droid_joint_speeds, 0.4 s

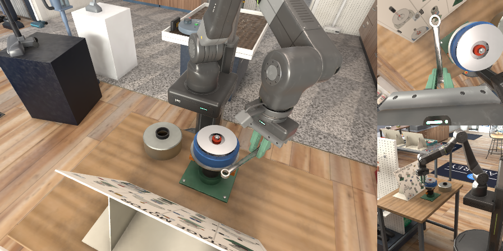R joints -43 36 77 0 67 71, 486 314 200, 0 1 -100, -47 -88 -1, 14. Torso joints 453. Base. Camera 884 291 614, -67 -28 -69, -42 91 4

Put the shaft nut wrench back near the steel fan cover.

[0.46, -0.19, 0.05, 0.00, 0.15, -0.04, 1.00, 0.000, 0.000, 0.000, 0.000]
